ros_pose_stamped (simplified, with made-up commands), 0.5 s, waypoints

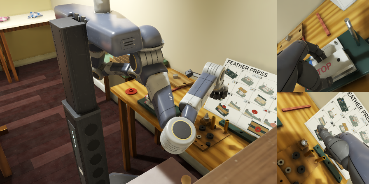R 374 -297 203, 0 0 -100, 91 42 0, 0, tips 65 96 80, 22 51 74, 5 51 78, -12 48 73, -29 46 64. L 324 41 79, 1 -1 -100, -100 -1 -1, 41, tips 16 -18 124, 24 -74 125, 7 -74 125, -10 -43 56, -22 -42 51. Base. Camera -395 -868 807, 48 72 -51, 82 -57 -3
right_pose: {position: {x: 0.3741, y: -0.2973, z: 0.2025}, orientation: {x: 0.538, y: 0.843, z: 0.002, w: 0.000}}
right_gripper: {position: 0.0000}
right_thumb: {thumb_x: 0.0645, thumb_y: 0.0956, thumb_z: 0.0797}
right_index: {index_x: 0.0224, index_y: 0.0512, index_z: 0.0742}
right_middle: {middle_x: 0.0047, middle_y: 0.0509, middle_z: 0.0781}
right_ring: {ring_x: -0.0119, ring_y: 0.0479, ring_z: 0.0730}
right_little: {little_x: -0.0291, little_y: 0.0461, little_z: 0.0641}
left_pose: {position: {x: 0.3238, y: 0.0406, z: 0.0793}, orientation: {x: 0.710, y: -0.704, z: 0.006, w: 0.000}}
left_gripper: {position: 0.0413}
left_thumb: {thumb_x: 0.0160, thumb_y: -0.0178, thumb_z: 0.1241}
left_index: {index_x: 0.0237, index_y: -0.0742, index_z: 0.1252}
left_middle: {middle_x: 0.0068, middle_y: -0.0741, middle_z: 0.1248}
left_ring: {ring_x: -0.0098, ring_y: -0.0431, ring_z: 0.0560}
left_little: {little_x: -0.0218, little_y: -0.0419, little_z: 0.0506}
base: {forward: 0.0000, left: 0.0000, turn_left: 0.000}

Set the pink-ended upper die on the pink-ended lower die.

right_pose: {position: {x: 0.3743, y: -0.2972, z: 0.2025}, orientation: {x: 0.538, y: 0.843, z: 0.002, w: 0.001}}
right_thumb: {thumb_x: 0.0640, thumb_y: 0.0952, thumb_z: 0.0800}
right_index: {index_x: 0.0225, index_y: 0.0515, index_z: 0.0746}
right_middle: {middle_x: 0.0047, middle_y: 0.0508, middle_z: 0.0780}
right_little: {little_x: -0.0291, little_y: 0.0461, little_z: 0.0640}
left_pose: {position: {x: 0.3245, y: 0.0414, z: 0.0780}, orientation: {x: 0.710, y: -0.704, z: 0.004, w: -0.004}}
left_gripper: {position: 0.0267}
left_thumb: {thumb_x: 0.0160, thumb_y: -0.0398, thumb_z: 0.1191}
left_index: {index_x: 0.0226, index_y: -0.0634, index_z: 0.1232}
left_middle: {middle_x: 0.0064, middle_y: -0.0633, middle_z: 0.1218}
left_ring: {ring_x: -0.0100, ring_y: -0.0434, ring_z: 0.0559}
left_little: {little_x: -0.0214, little_y: -0.0419, little_z: 0.0506}
